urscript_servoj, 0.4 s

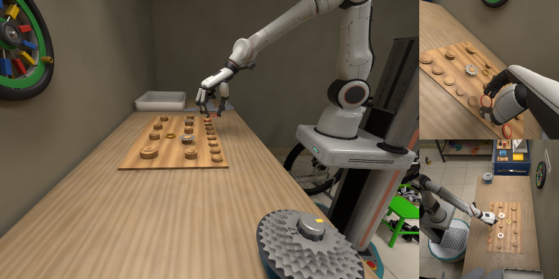R joints 9 6 119 30 29 -62, 613 -11 101, 1 0 -100, 96 28 1, 35, tips 22 38 177, 34 94 178, 9 95 178, -14 58 81, -31 59 73. Torso joints 476. Base. Camera 611 808 319, 1 -92 -39, -100 -3 3
servoj([0.1577, 0.1011, 2.0777, 0.5175, 0.5056, -1.0871])
rq_move(189)
set_thumb([0.022, 0.038, 0.177])
set_index([0.034, 0.094, 0.178])
set_middle([0.009, 0.095, 0.178])
set_ring([-0.014, 0.058, 0.081])
set_little([-0.031, 0.059, 0.073])
set_torso([0.476])
set_base([0.000, 0.000, 0.0000])

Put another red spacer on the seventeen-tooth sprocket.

servoj([-0.0618, 0.0242, 2.1419, 0.3128, 0.4295, -0.7067])
rq_move(217)
set_thumb([0.022, 0.044, 0.175])
set_index([0.033, 0.091, 0.177])
set_middle([0.009, 0.091, 0.177])
set_ring([-0.015, 0.061, 0.080])
